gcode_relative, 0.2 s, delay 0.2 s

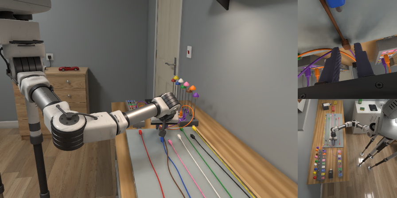R 722 211 42, -20 68 -70, -96 -28 0, 24. Base. Camera 837 -734 442, -18 95 -28, 98 19 3

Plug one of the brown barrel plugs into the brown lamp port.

G91 G1 X-0.1 Y0.0 Z0.1 A-0.3 B-0.3 C-0.1 S0.0
